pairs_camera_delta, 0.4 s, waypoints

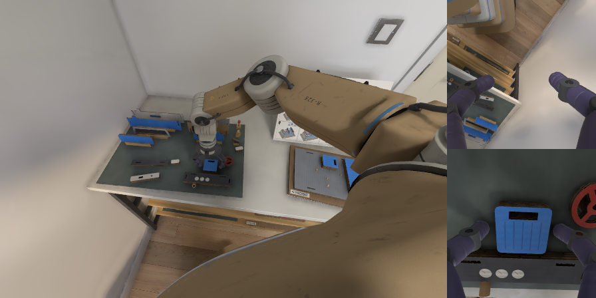R -55 68 741, 0 62 79, 99 8 -6, 71, tips 0 -44 146, 0 43 146. L -339 162 58, -1 62 78, -87 38 -31, 60, tips 0 39 146, 0 -38 146. Base. Head -31 52. Camera 649, 0 -62 -78

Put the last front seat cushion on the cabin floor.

R: position x=+1 y=+0 z=+1 grip=-10 thumb thumb_x=+0 thumb_y=+5 thumb_z=+0 index index_x=+0 index_y=-5 index_z=+0 | L: grip=+1 thumb thumb_x=+0 thumb_y=+0 thumb_z=+0 index index_x=+0 index_y=+0 index_z=+0 | base forward=+0 left=+0 turn_left=+0.0
